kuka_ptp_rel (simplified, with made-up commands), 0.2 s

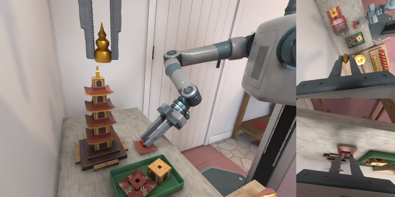R joints 77 -3 -113 109 17 -69 94, 514 245 35, 58 50 -65, -66 75 0, 31. L joints -30 123 38 94 118 -91 141, 542 487 377, 0 1 -100, -88 -47 0, 26. Torso joints 620. Base. Camera 403 718 396, 22 -91 -35, -96 -26 6

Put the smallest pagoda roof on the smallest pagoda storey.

R: PTP_REL {A1 3.59, A2 -0.01, A3 2.37, A4 1.75, A5 4.13, A6 -0.73, A7 -0.70}
R: GRIP(20.9)
L: GRIP(0.4)
